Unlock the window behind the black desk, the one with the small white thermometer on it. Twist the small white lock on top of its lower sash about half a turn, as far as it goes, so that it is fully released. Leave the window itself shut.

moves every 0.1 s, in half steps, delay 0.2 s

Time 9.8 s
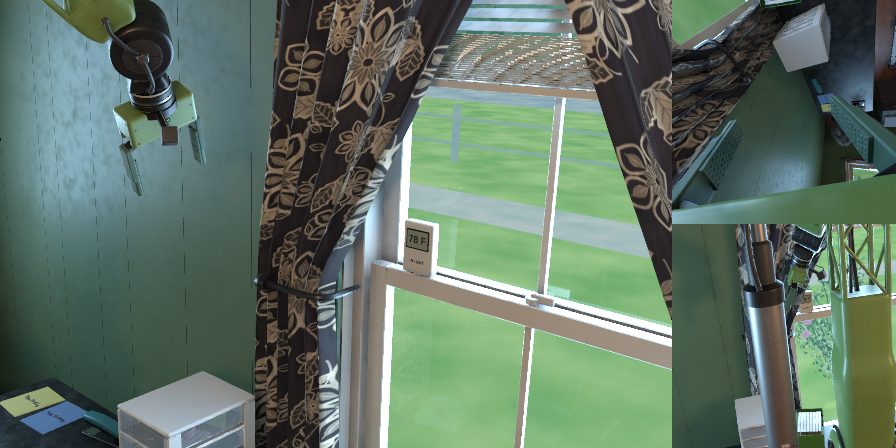C514 R433557559504586551424536445104e362440458

hold
B500497500
B500488500
B500476500
B500465500
B500455500
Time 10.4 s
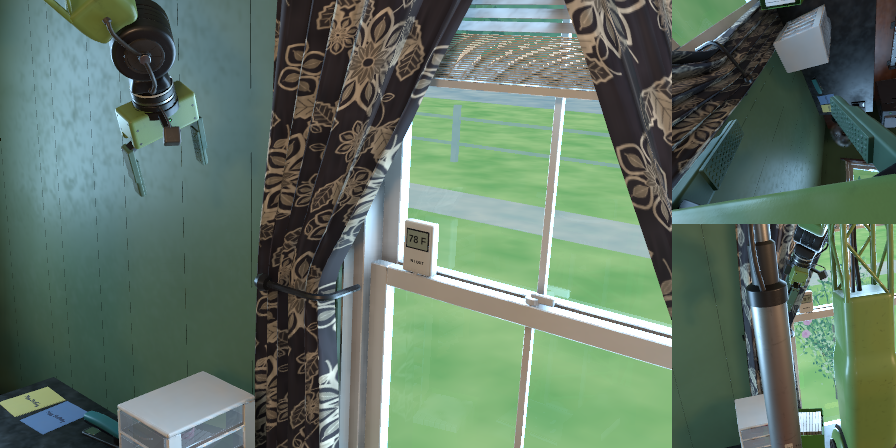C514 R435557557504586551424536445104e363440457

B500448501
B500442501
B500439501
B500439500
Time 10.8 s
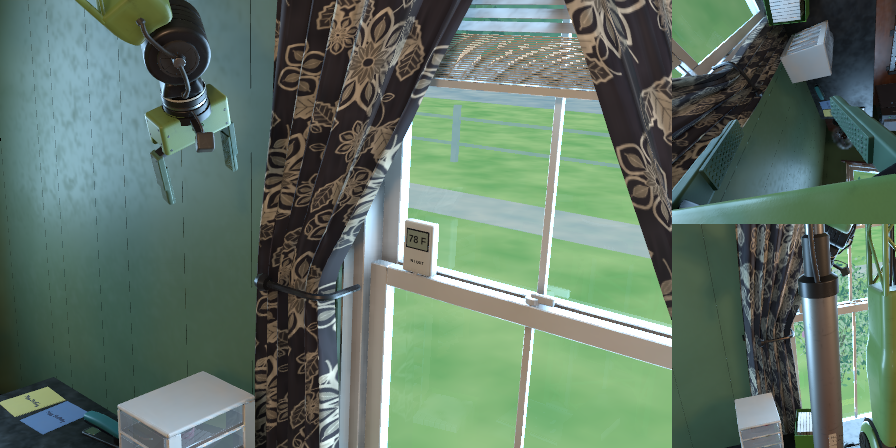C514 R450557544504586551424536445104e377440445

B500441500
B500444500
B499450501
B499459501
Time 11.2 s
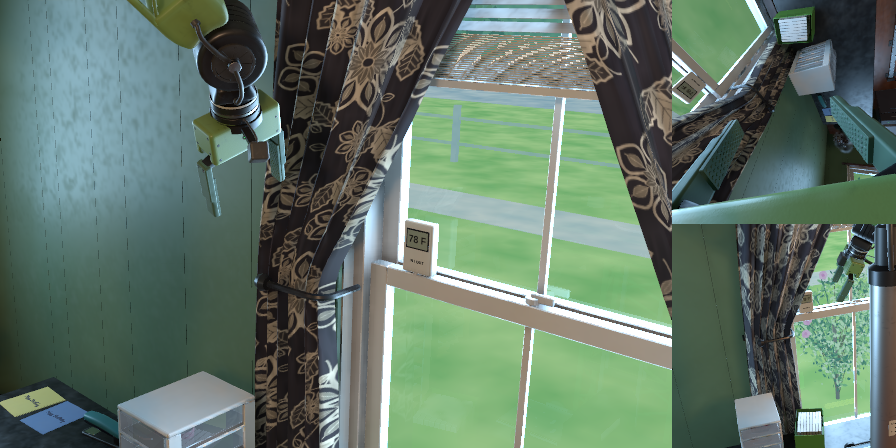C514 R470557526503586551424536445104e396440428

B500469500
B501480500
B500491500
hold
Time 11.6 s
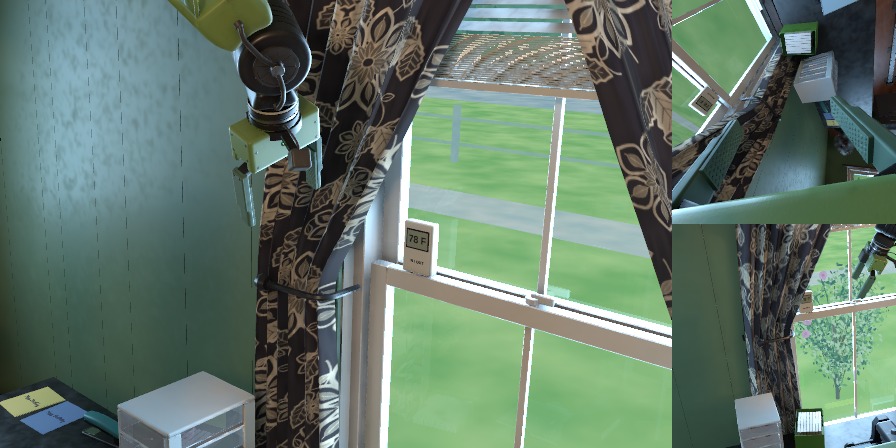C514 R482557515503586551425536445104e410440415

hold
hold
hold
hold
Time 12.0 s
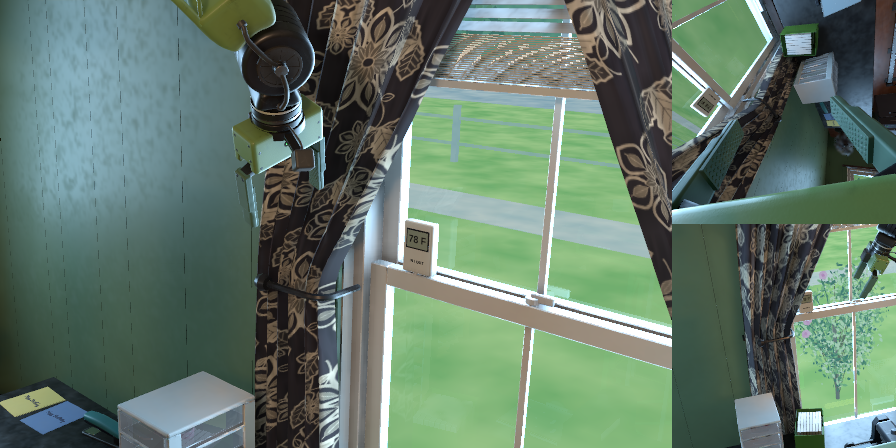C514 R482557515503586551425536445104e412440414

hold
hold
hold
hold
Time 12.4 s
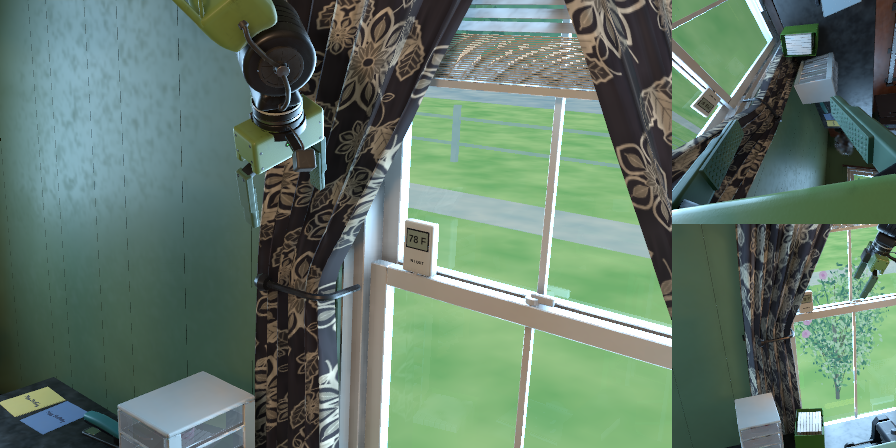C514 R483557515503586551425536445104e412440414

R521506508498490486460
R543514518497476470460
R568522528493462453460
R585526534489450440460
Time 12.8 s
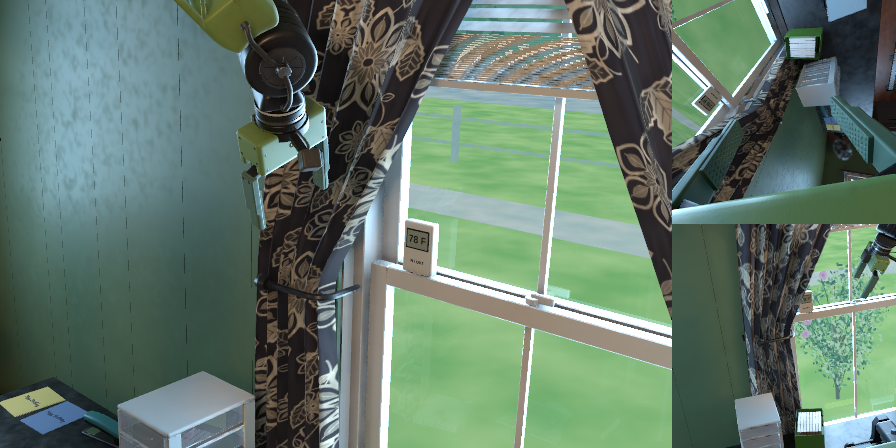C514 R485558516507586550430540441101e413440414

R594528539486444437460
R598530541480442440460
R596530538478442442467
R591530539475442445500
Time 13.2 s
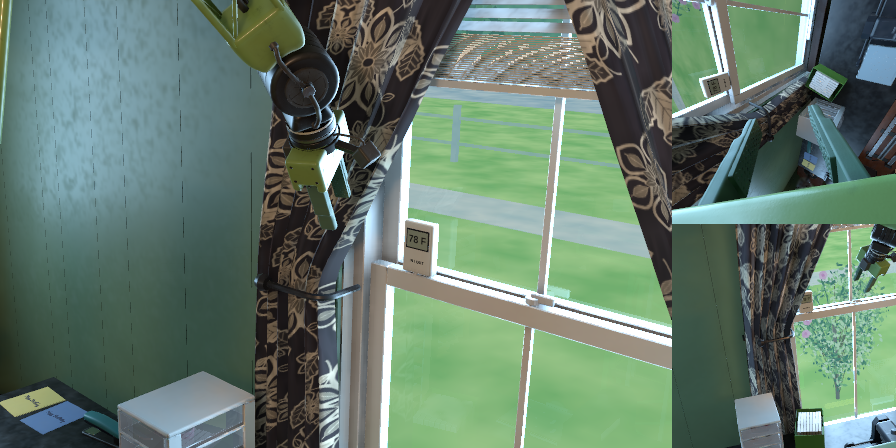C514 R503564523524584549478554419047e422441424

R591530539473440449500
R593530540471440450500
R594532539470438452500
R591532539466436453500
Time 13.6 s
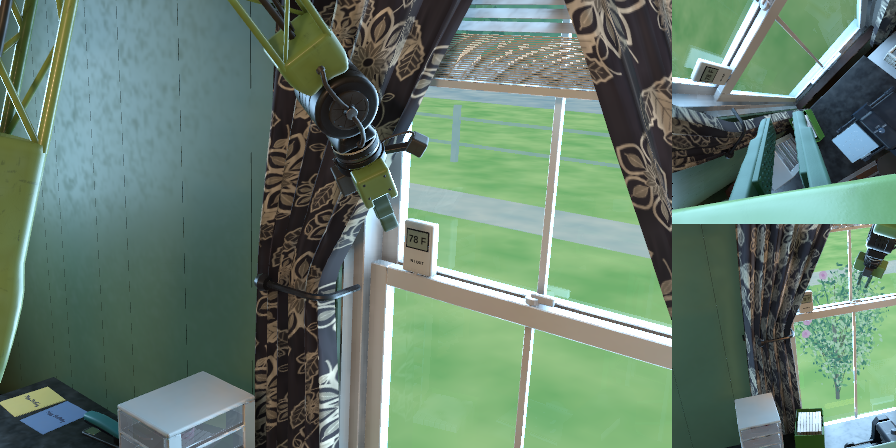C514 R523570532535581547535535413021e436445437

R594532542464436454500
R595532543464436454500
R593532540464434457500
R593534540463434458500
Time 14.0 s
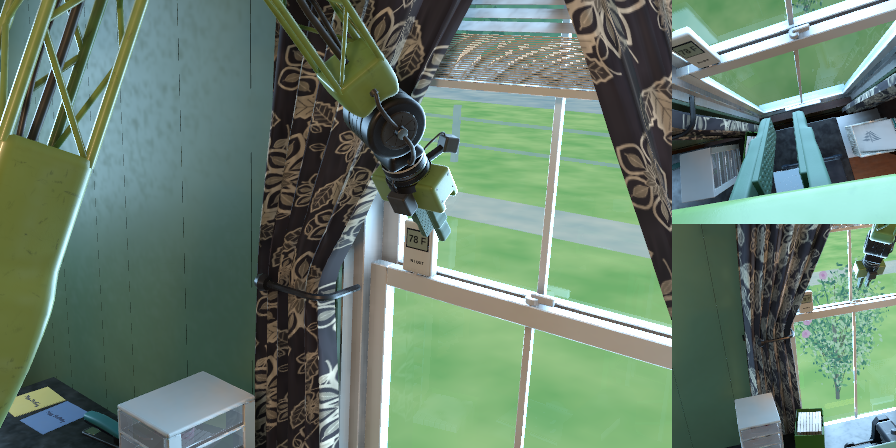C514 R543577541541580545578496438021e451451450

R593534540461434460500
R591532542461432460500
R591530542462432461500
R591532542461434463500
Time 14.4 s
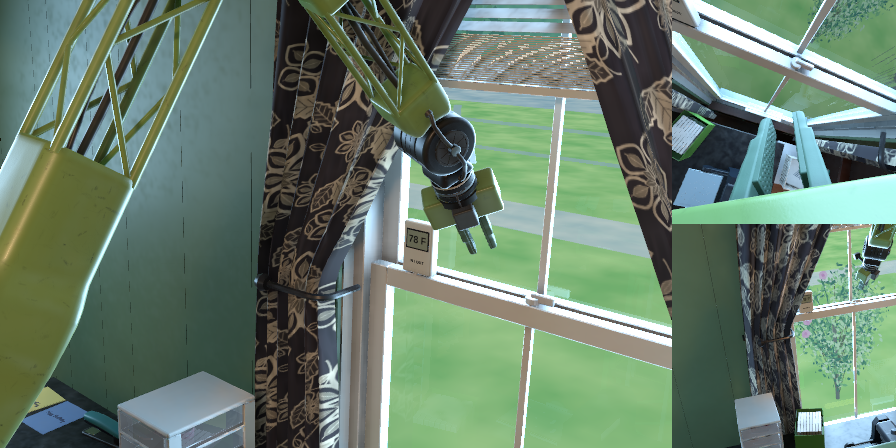C514 R563584550543579544590458488021e467460461

R586532538464438463500
R576528534468444467500
R561520526474456475500
R546514521481468479500
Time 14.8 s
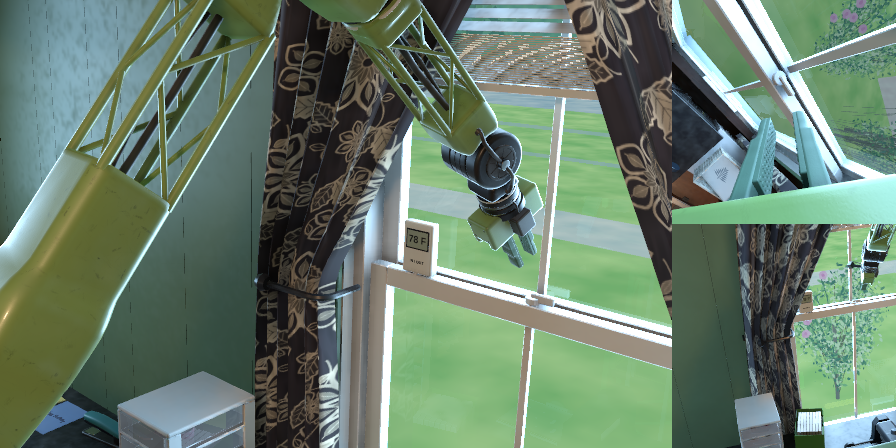C514 R580591558543580542572441537021e482471471

R523508511489480488500
hold
hold
hold
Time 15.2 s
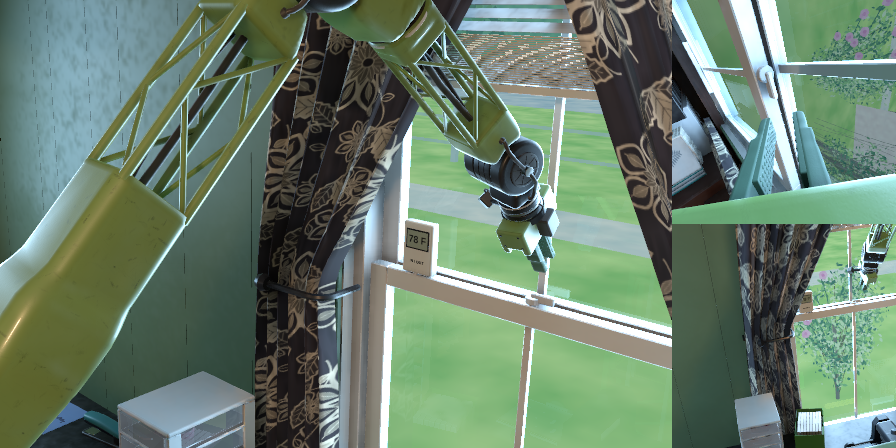C514 R590594562544579542550440562021e489477476

hold
R500500500
R503508506499500501500
R509528516494500508500
R514552525489502518500
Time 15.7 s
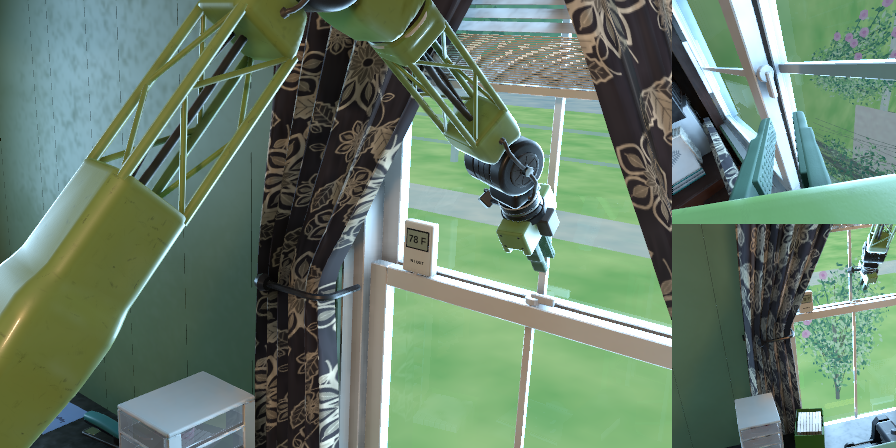C514 R590594562544579542550440562021e489477476

R517566531485502525500
R514570528483502526500
R513564521486500521500
R511552515491500514500
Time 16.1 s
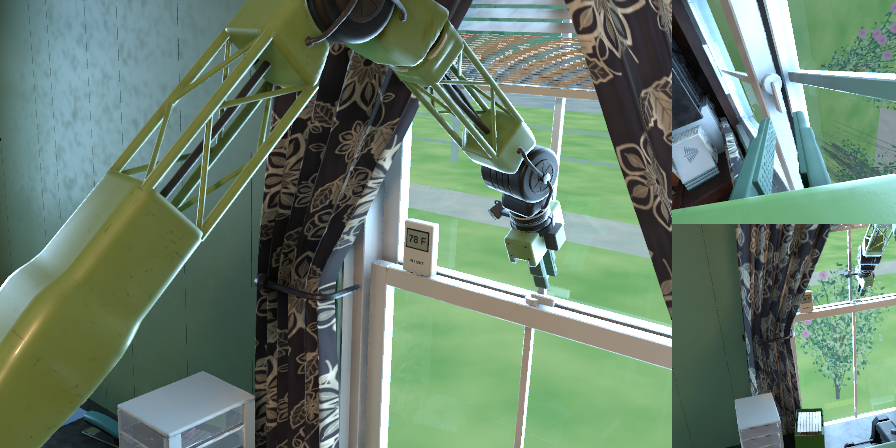C514 R593605568533588534558453567021e496486482

R508532509
R505518506
hold
hold
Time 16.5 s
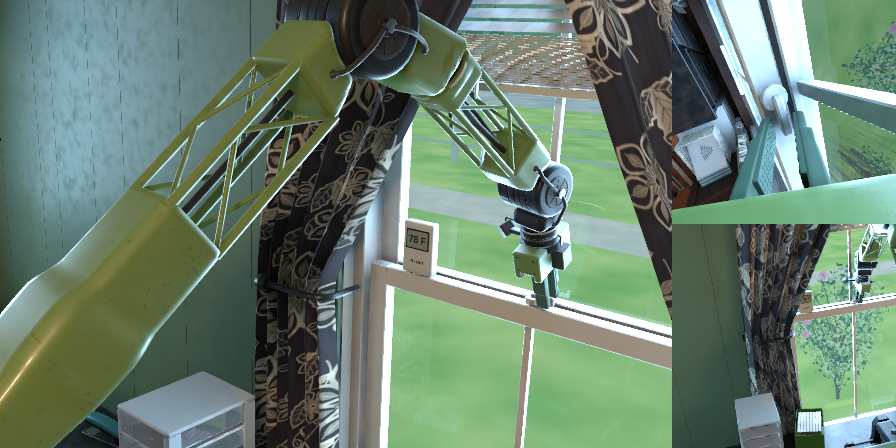C514 R595615571525593528562462569021e503496489

hold
R500500500500500500488
hold
hold
hold
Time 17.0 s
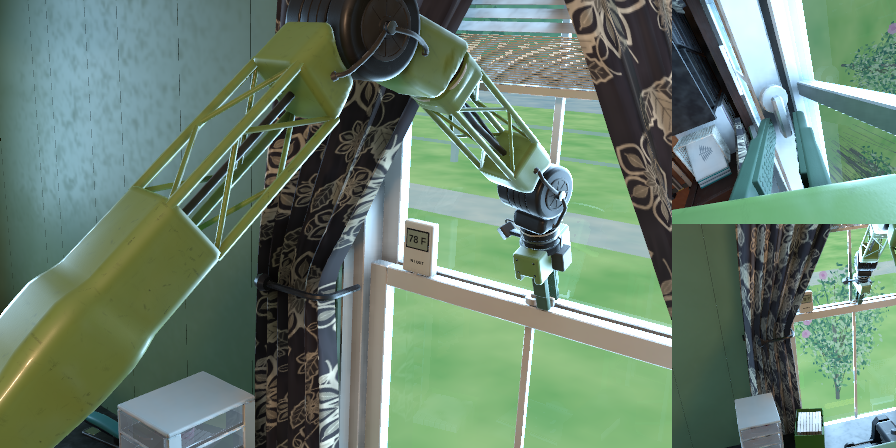C514 R595616571525593528562462569020e504496489

hold
R497502497503510503495
R495502494507524507500
R490502492511540512500
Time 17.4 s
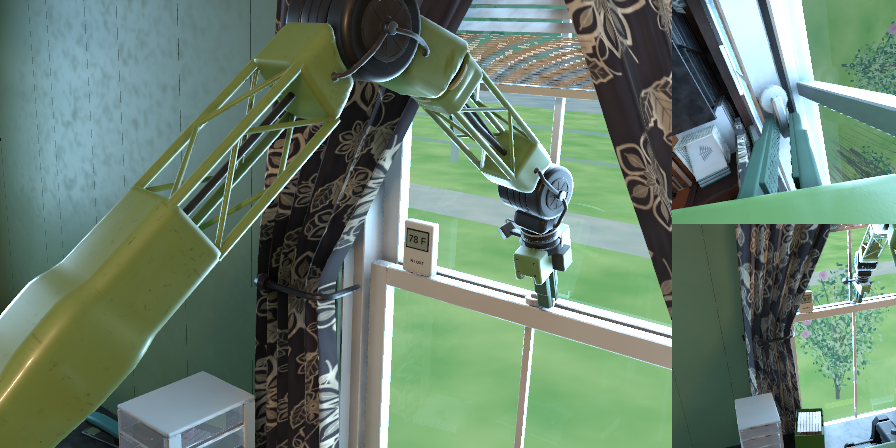C514 R595616571525593528562462569013e504496489

R486502491515554516500
R483504491519564521500
R481506490520570522500
R478508493520572522500
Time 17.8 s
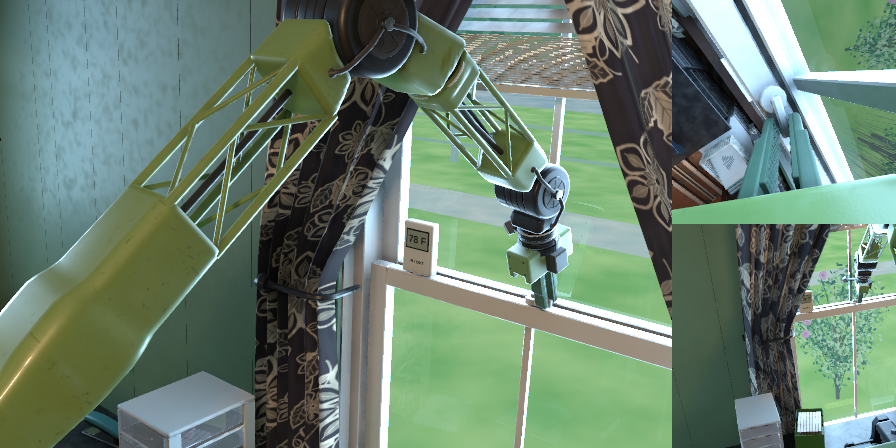C514 R594615570526593528580463548013e503495489

R476508495521574524500
R477510499521576527500
R477510502520576525500
R478510506519576524500
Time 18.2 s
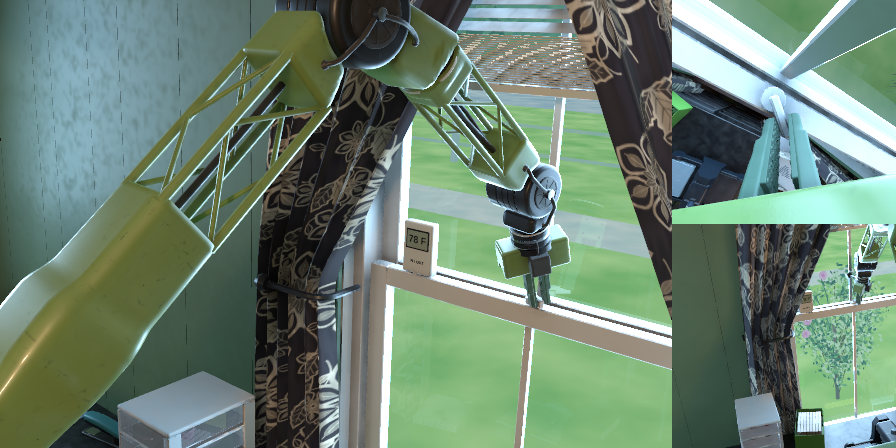C514 R590615569526592528596474497012e500493488

R478510509521574524500
R481508512521574524500
R484508515521574524500
R485508516520574522500
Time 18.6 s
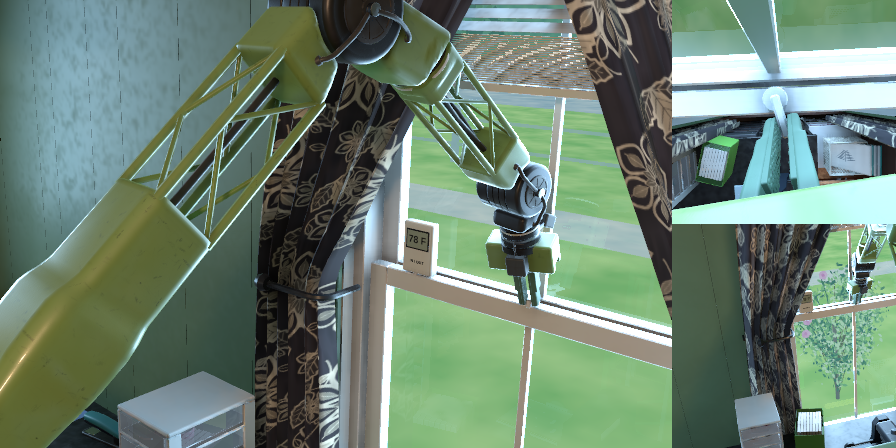C514 R586615569525593528583494444011e498491489

R488506519521574524500
R492506521521576524500
R496506522521576524500
R497506524523576522500
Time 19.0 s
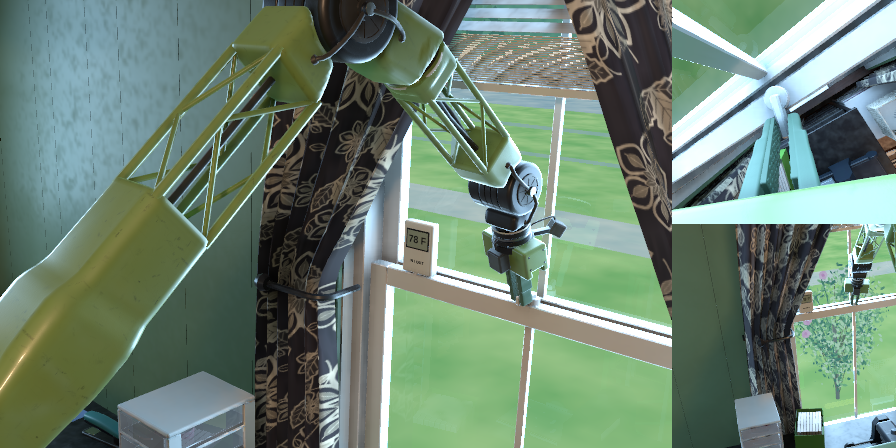C514 R584615572525593527548512413012e497491490

R502506523523572522500
R505506520520566522500
R508506517517560519500
R508508515516556518500
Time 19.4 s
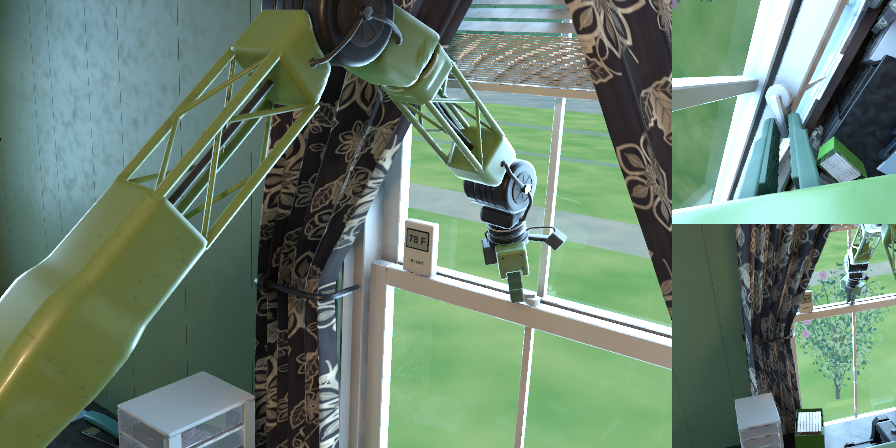C514 R583615576526593528488531406013e496493493

R509508513515548516504
R508508509511536512500
R505508506504516504500
R504508504501500499490
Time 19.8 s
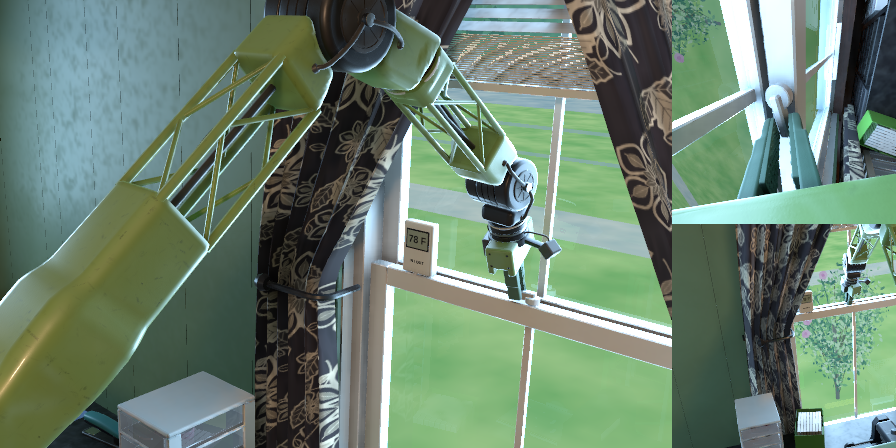C514 R584615579525593528450537422013e497495494

R506508503501496499493
hold
hold
hold
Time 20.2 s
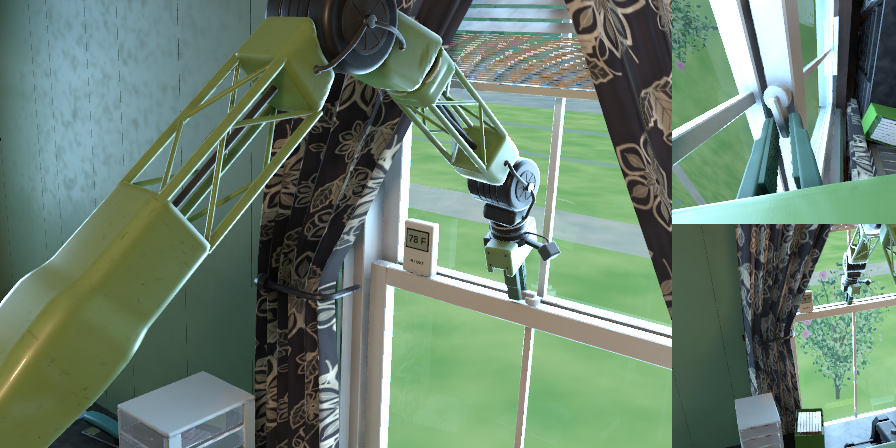C514 R584615579524593528447536424013e498495494

hold
R504502504501504499518
R503496503
R497480497504502496500
R491460490508502490500
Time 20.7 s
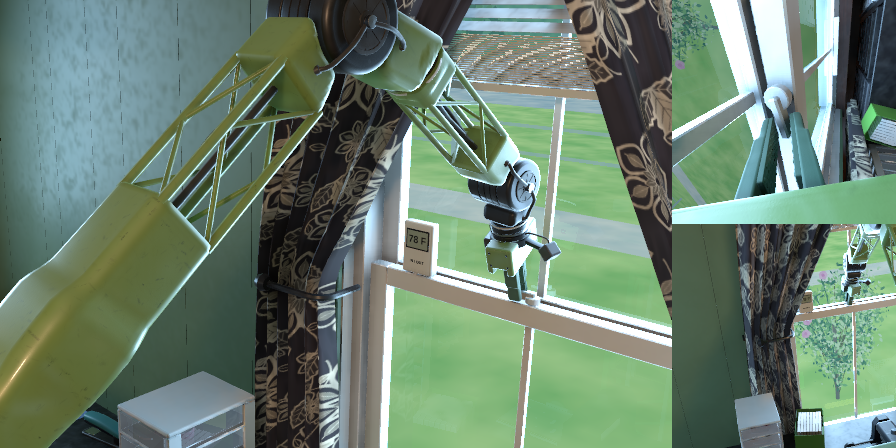C514 R584616579524593528447537424020e498495494

R481438479511500485500
R472424472514500482500
R466420466515500481500
R464430466512500484500
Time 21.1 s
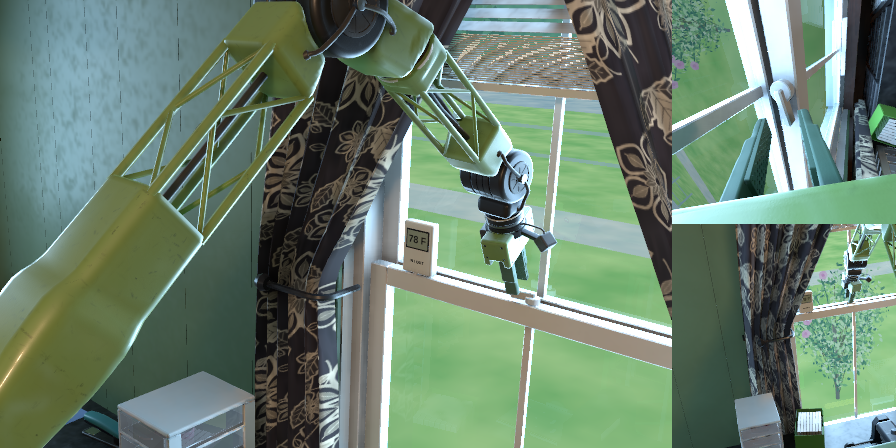C514 R583610578529591531448542426031e493488490

R470450473509500486500
R478466479508500490500
R489482488
R497494497
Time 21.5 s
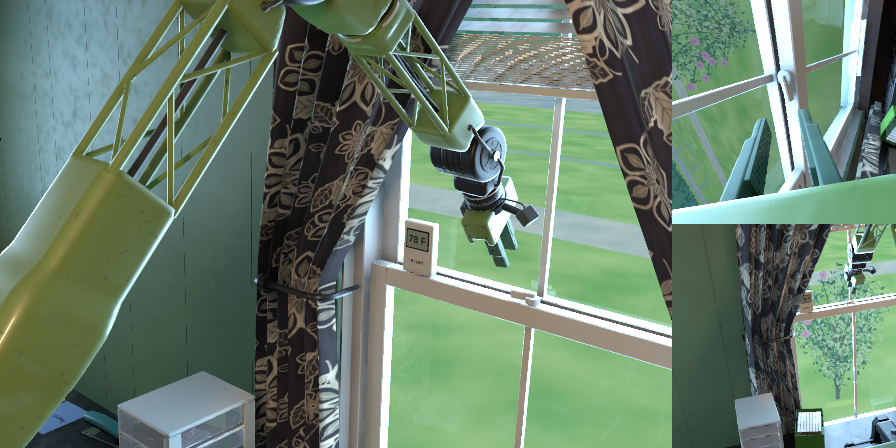C514 R575593570541582541455557431031e481475479

hold
hold
hold
hold
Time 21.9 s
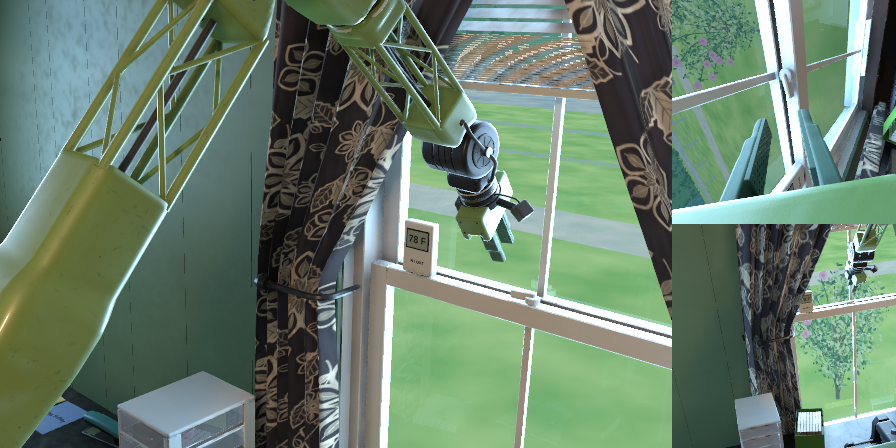C514 R574591569542580542456559432031e479472477

hold
hold
hold
hold
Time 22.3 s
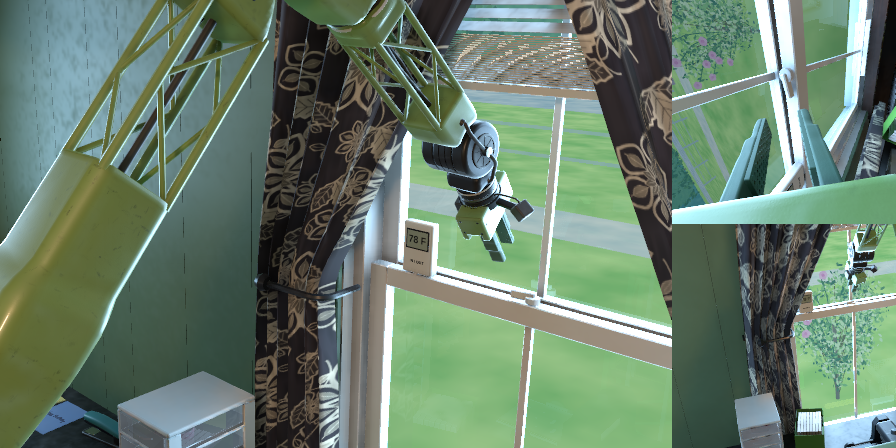C514 R574591569542580542456559432031e479472477

hold
hold
hold
hold
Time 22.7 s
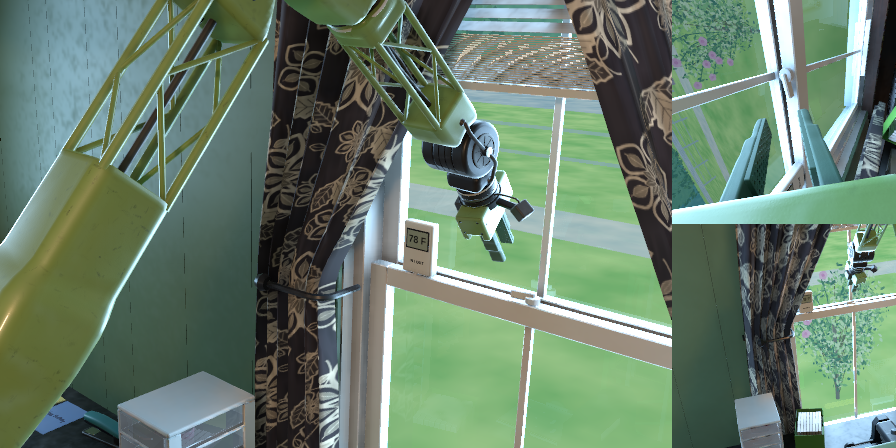C514 R574591569542580542456559432031e479472477

done
